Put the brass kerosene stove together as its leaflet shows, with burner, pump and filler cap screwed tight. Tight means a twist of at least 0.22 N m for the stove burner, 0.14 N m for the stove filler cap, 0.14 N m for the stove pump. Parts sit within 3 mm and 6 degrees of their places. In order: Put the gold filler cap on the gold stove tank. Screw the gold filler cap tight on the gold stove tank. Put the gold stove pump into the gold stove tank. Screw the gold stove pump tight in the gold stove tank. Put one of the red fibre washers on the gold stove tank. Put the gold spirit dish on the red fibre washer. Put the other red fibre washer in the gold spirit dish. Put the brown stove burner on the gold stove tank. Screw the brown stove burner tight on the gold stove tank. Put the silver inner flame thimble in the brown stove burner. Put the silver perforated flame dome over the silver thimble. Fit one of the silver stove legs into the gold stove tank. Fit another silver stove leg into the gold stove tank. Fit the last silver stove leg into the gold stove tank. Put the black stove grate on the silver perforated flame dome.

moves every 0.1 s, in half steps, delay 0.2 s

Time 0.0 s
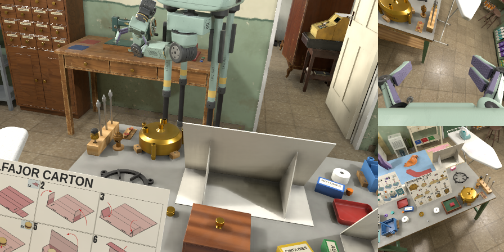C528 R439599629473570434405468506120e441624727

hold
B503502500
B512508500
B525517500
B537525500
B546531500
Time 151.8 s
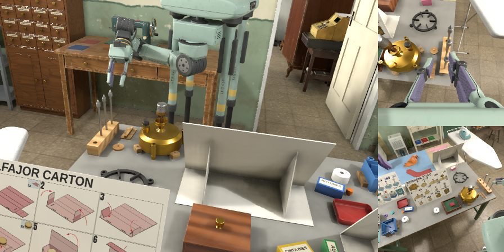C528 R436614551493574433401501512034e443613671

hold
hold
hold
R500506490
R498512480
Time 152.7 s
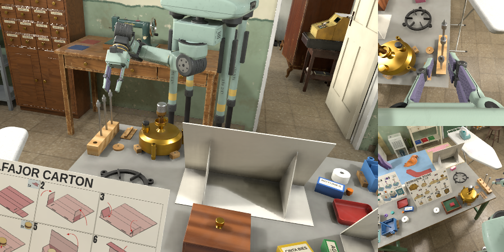C528 R435619548491574434401501514034e441615668

R500504494
hold
hold
R500500500500500502473
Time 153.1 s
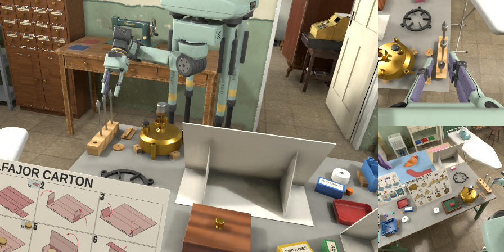C528 R434621545491574434401501514034e440615667

hold
hold
hold
hold
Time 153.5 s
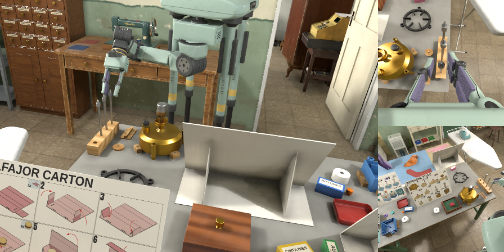C528 R434621545490574434401500514024e440614667

hold
hold
hold
hold
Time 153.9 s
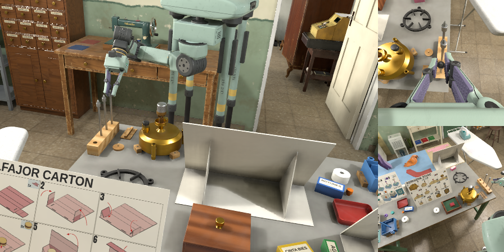C528 R434621545490574434401500514015e440615667

hold
R500486500
R500472500
R500454500
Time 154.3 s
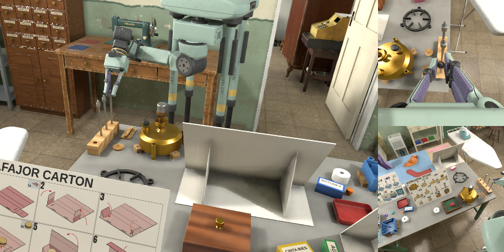C528 R434620545490574434401500514015e440614667

R504442500
R524438496500488500500
R550446490500476500500
R576452483500464500500
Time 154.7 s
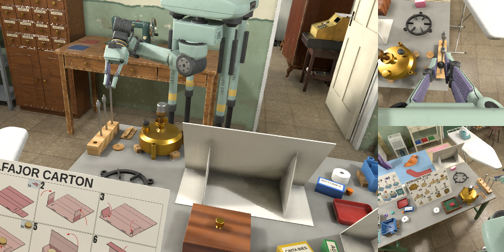C528 R436609545492574434401500511015e438607664

R594454479500456500500
R602460479500450500500
R604466479498448498500
R608472479498444498500
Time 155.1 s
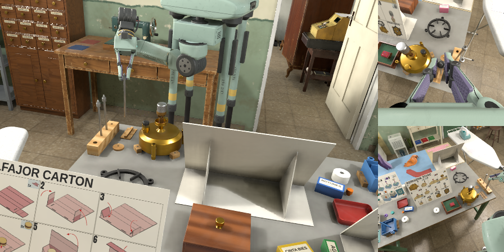C528 R456599541514575435402499478015e433603656

R608476479500442498500
R608482479500444500500
R608486479500444500500
R610494479500446498500
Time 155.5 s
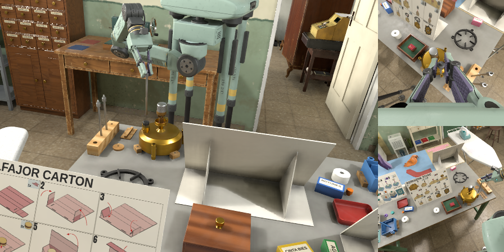C528 R476595537536575444416500446015e427602640

R606500479500450498500
R602506481500456500500e489490412
R590508483498462500500e495490422
R568508488500472498500
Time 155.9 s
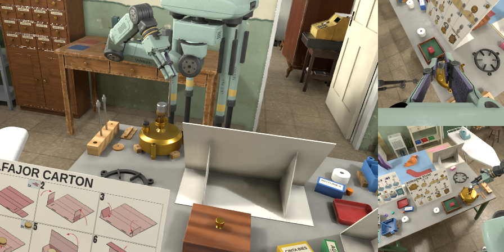C528 R497595533553575460440500420015e424600620

R542506492500482498500
R520502496
hold
hold
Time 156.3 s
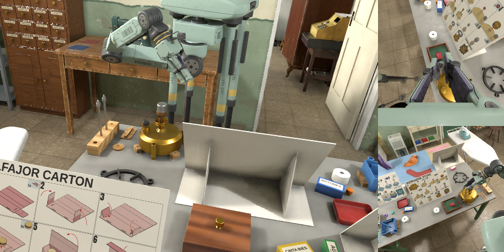C528 R508596531559574468452500412015e424599610

hold
hold
R500512500
R500524500
R500532500
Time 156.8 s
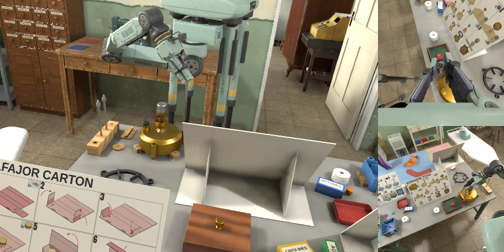C528 R508597531559574468452500412015e424600610

R500534500
R500534500
R498528500
R498524500
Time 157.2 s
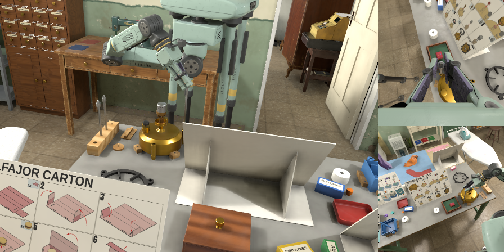C528 R508604531559574468452500412015e423604612

R500520500
R500526500
R500534500
R500538500
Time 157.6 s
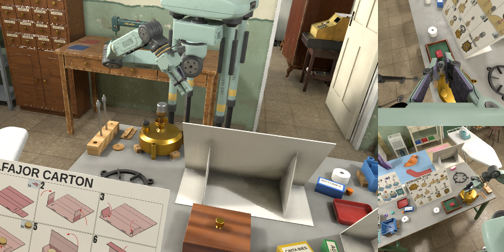C528 R508609531559574468452500412015e423608613

R500536500
R500534502
R500530500
R500518500
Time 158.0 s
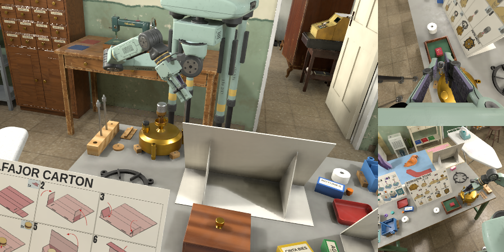C528 R508616531559574468452500412015e423613615

hold
hold
R500500500500500500511
hold
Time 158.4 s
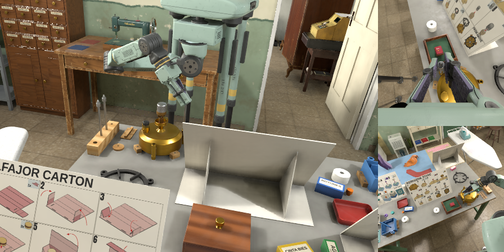C528 R508619531559574468452500412015e424614615

hold
hold
R498498502
R490490506
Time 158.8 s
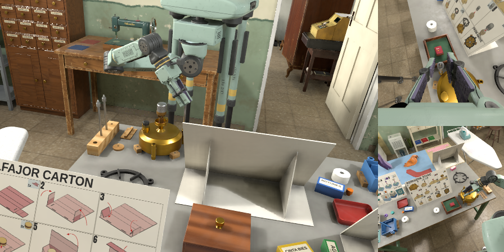C528 R508619531559574468452500412026e424614615

R478480512
R460472520500510500500
R442470528500522500508
R424478537500540500500
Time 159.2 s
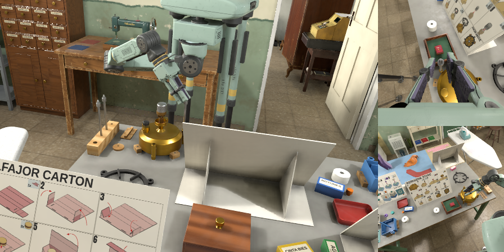C528 R504615534558574466450500413026e424614619

R408486541500556500500
R402492533500564500500
R400496521502564500500
R398500509502564500500
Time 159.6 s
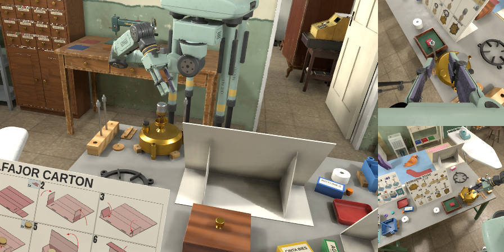C528 R486612541543574448423500437034e428614643

R396502501502564502500
R398504495500564502500
R394504491500566500500
R396504489500564500500
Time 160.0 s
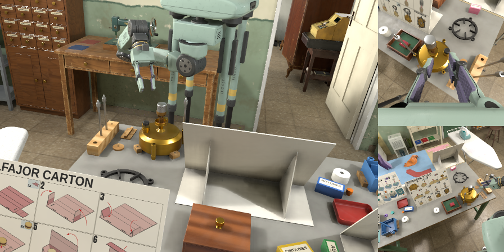C528 R465612541515574435403500477034e434609658

R396506489500564502500
R402508489500562502500
R410512491500556502500
R434516494500542502500
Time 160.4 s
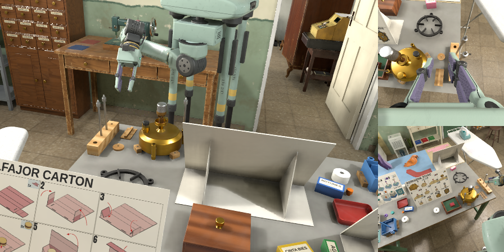C528 R444613539486575435402500521034e437600662

R462520496500524502500
R484514498500512500500
hold
hold
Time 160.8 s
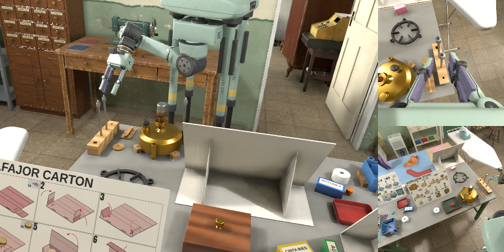C528 R434617538473575439409500542034e437595661

hold
R496506490
R492512482
R488518474
R488520472
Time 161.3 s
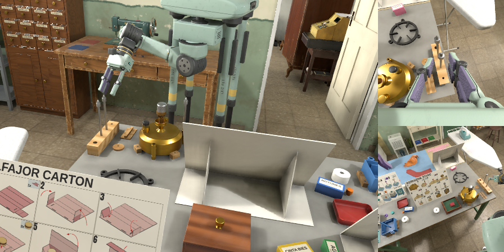C528 R433617537472575439409500542034e436595660

R490516476
R494510486
R496504494
hold
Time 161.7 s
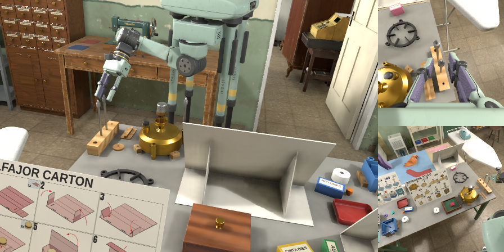C528 R431621532472575440409500542034e434596656

hold
R502500500500500502473
hold
R500500500
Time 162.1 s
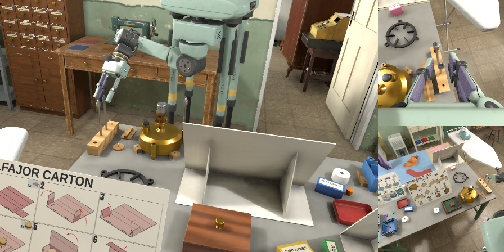C528 R431621531472574439409500542033e434596655

hold
hold
hold
hold
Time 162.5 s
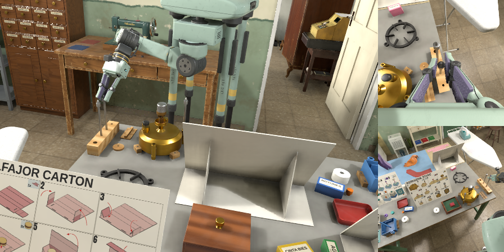C528 R431621531472574440409499542015e434596655

hold
hold
hold
R504490504
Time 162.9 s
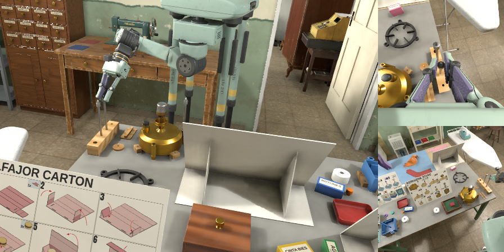C528 R431621531472574440409499542015e434596655

R506476508
R506456506
R506442504500498498500
R522436504500484498500
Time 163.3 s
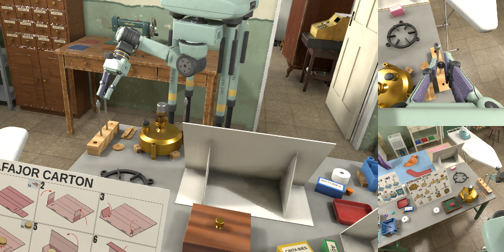C528 R432617532471574439409499542015e435594656

R544436506500470498500
R564442512500454500500
R580444513500442500500
R588450515498434500500
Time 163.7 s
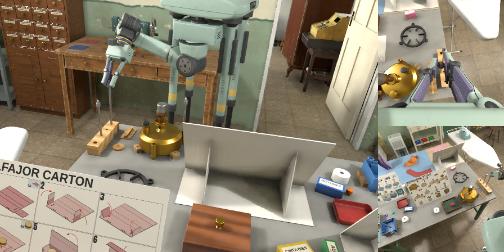C528 R440604534484575436403500524015e435592656

R588458515500434500500
R586474515500438500500
R582488515500442500500
R566502514500456498500
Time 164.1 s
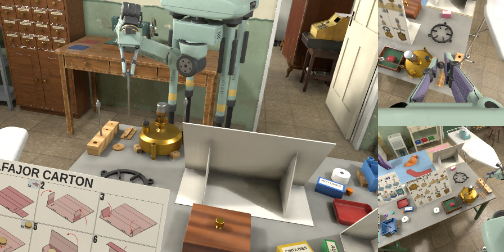C528 R458595538513575435402499480015e432598651

R546508510500470498500
R524508504
R510504500500494500500
hold
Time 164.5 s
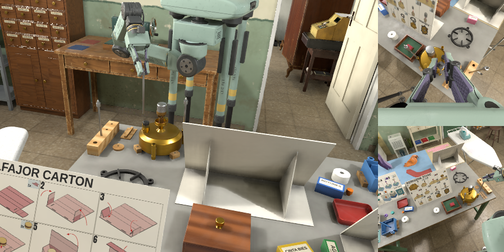C528 R468596540528574439409500458015e429603647

R500500500
R500502500
R500512500
R498526502
R498536502
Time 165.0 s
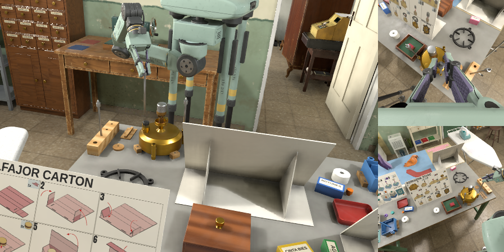C528 R468596540528574439410500457015e429604647

R498538502
R500534502
R500526500
R500520500
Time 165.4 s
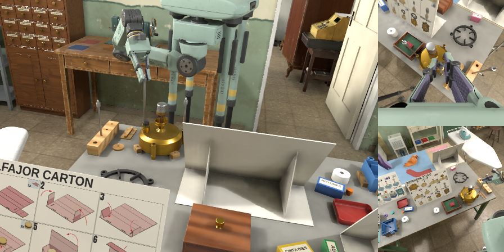C528 R468603540528574439410500457015e430610649

R500516500
hold
hold
R500500500
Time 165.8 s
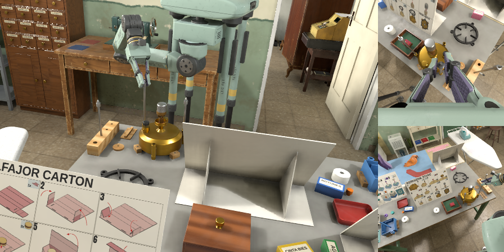C528 R468608540528574439410500457015e430612650

hold
R500502500
R500512500
R500524500
R500534500
R500538500
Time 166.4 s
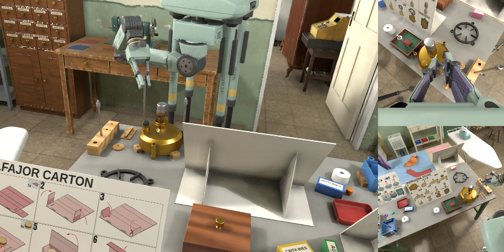C528 R468609540528574439410500457015e431614650

R500538502
R500532500
R500518500
R500506500
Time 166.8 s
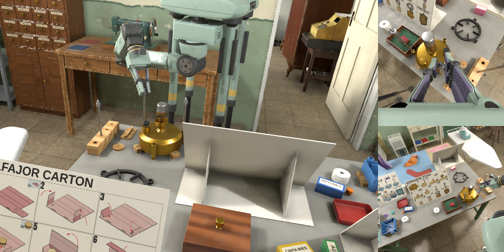C528 R468617540528574439410500457015e432620652

hold
hold
hold
R500500500500500500511
hold
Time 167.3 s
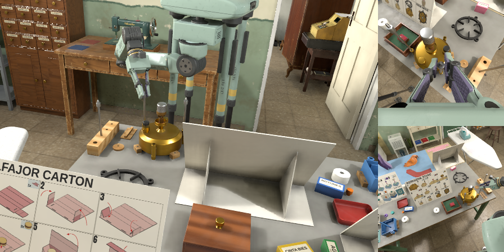C528 R468618540528574439410500457015e432620652

hold
hold
R500498502
R496490510
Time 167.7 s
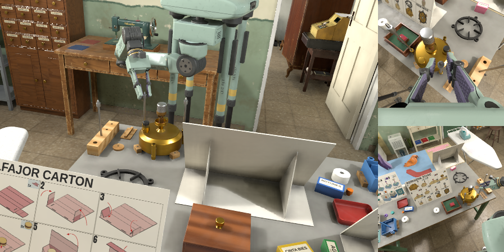C528 R468618540528574439410500457026e432620652

R490478518
R488458524
R482444520500504500508
R458450490500526500500
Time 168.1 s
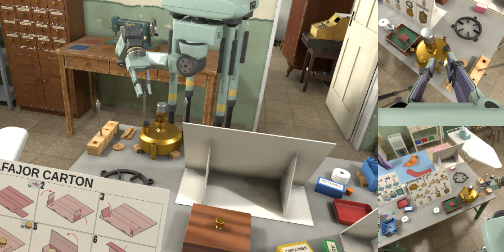C528 R467615542528574439409500457026e433618654

R432466460500548500500
R418484445500560500500
R416498445500564500500
R422510451500564500500
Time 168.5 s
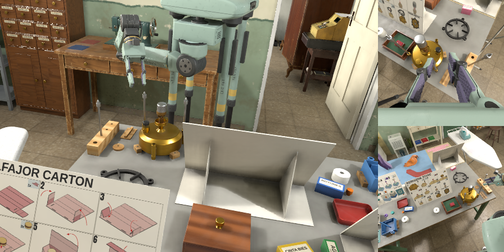C528 R457606539514574435402500478034e432607654

R432518458498564500500
R444524464498566500500
R456530472498564502500
R464532478500562502500
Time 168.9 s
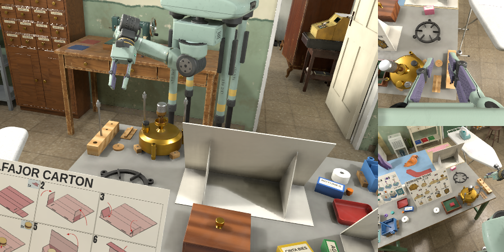C528 R442609529485575435403500522034e432593651

R470532484500554500500
R478526488498542500500
R486518492498528502500
R496508496500514502500
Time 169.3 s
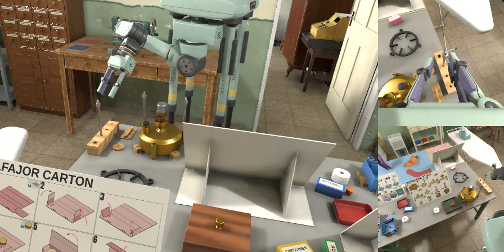C528 R434615525461575446419500559034e432582643

R498504500
hold
hold
R494506494
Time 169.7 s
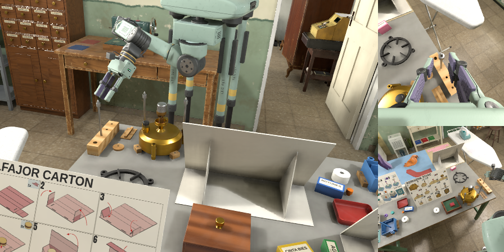C528 R433616524455574450425500566034e432580640

R488512486
R482518480
R480520478
R482516482
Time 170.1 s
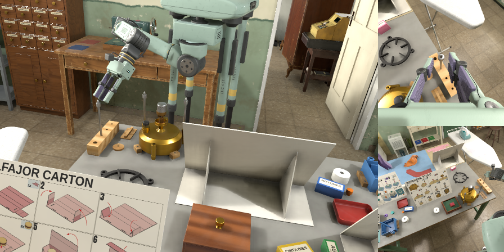C528 R432618522456574450425500566034e431581639

R488510488
hold
hold
hold
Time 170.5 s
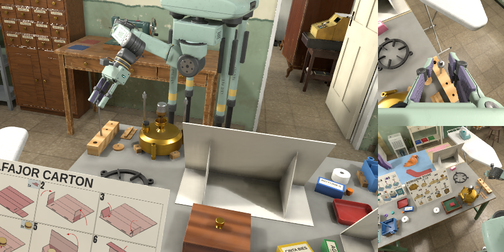C528 R429621519456574450425500566034e430583636

R500500500500500500473
hold
hold
hold
hold
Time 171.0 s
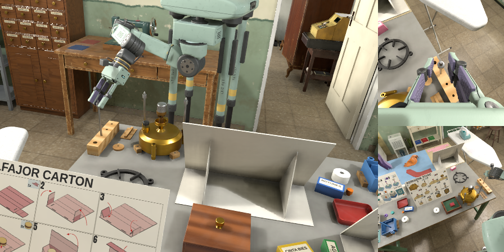C528 R429621519456574450425500566027e430583636

hold
hold
hold
hold
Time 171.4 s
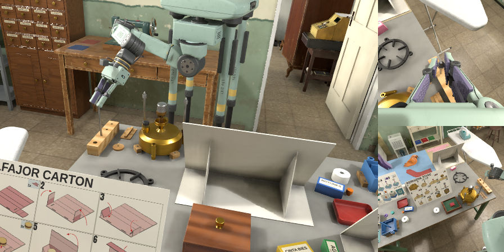C528 R429621519456574450425500566015e430583636

hold
R504488502
R508474504
R506454504
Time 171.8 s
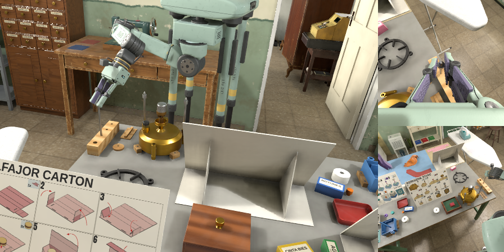C528 R429621519456574450425500566015e430582636

R506440500
R526436492500496498500
R552444480500490500500
R578450469500486500500e490494454
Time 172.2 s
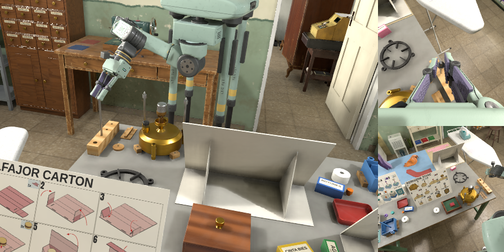C528 R430611520456574450425500566015e431577636

R592456463500482500500e490496438
R602458461500480500500e496484436
R602460461500478500500e498488428
R604464461500478500500e493502416
